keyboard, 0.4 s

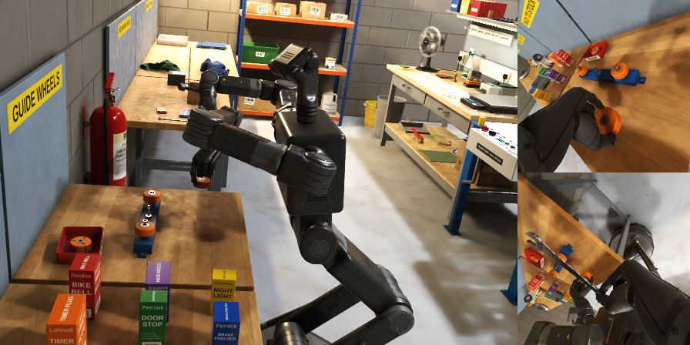R -143 558 1871, 10 0 -99, 0 100 0, 0, tips 16 39 123, 17 50 125, 6 45 63, -10 43 56, -22 42 51. L -119 686 1649, 0 100 0, 56 0 83, 32, tips 15 -14 124, 15 -78 125, 6 -44 65, -10 -41 58, -21 -40 53. Base. Camera 782, 4 36 93, 100 -10 0

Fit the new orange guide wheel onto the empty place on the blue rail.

R> thumb -1 0 -1 L> a55 r10 s70 q7 x15 middle 0 -1 -1 little 0 -1 -1
